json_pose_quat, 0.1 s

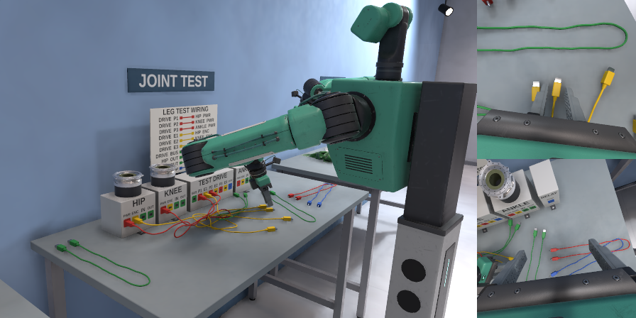R 552 -258 293, 37 1 -93, 0 -100 -1, 110. L 474 0 41, -20 -31 -93, -84 54 0, 29. Camera -418 1121 537, 67 -71 -22, -72 -70 4
{"right": {"position": [0.552, -0.258, 0.293], "rotation": [0.003, -0.982, -0.001, -0.190], "gripper": 0.110}, "left": {"position": [0.474, 0.000, 0.041], "rotation": [0.167, 0.468, -0.863, 0.091], "gripper": 0.029}}

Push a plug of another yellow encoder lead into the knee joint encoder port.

{"left": {"position": [0.473, 0.001, 0.021], "rotation": [0.167, 0.468, -0.863, 0.093]}}
